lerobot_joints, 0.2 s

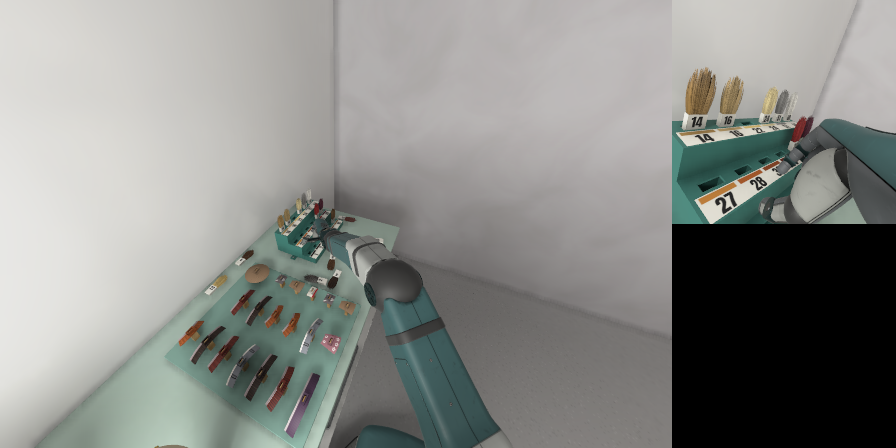R joints -46 59 65 -7 28, 613 606 93, 12 53 -84, 87 35 35, 19, tips 15 23 124, 16 71 126, 6 43 74. Torso joints 478. Base. Head 26 39. Camera 17 210 731, 70 34 -63, 43 -90 0
{"j1.pos": -45.6, "j2.pos": 59.2, "j3.pos": 65.4, "j4.pos": -7.0, "j5.pos": 28.3, "grip.pos": 20, "thumb_x.pos": 15.2, "thumb_y.pos": 23.1, "thumb_z.pos": 124.2, "index_x.pos": 15.7, "index_y.pos": 71.1, "index_z.pos": 125.5, "middle_x.pos": 6.1, "middle_y.pos": 43.5, "middle_z.pos": 73.9, "t1.pos": 477.8, "forward.pos": 0.0, "left.pos": 0.0, "turn_left.pos": 0.0, "pan.pos": 25.7, "tilt.pos": 39.1}

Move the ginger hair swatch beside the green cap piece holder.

{"j1.pos": -44.7, "j2.pos": 58.9, "j3.pos": 64.5, "j4.pos": -2.7, "j5.pos": 14.7, "grip.pos": 20, "thumb_x.pos": 15.4, "thumb_y.pos": 22.6, "thumb_z.pos": 124.3, "index_x.pos": 15.5, "index_y.pos": 70.5, "index_z.pos": 125.5, "middle_x.pos": 5.9, "middle_y.pos": 43.7, "middle_z.pos": 73.2, "t1.pos": 477.8, "forward.pos": -0.1, "left.pos": 0.0, "turn_left.pos": 0.0, "pan.pos": 25.7, "tilt.pos": 39.1}
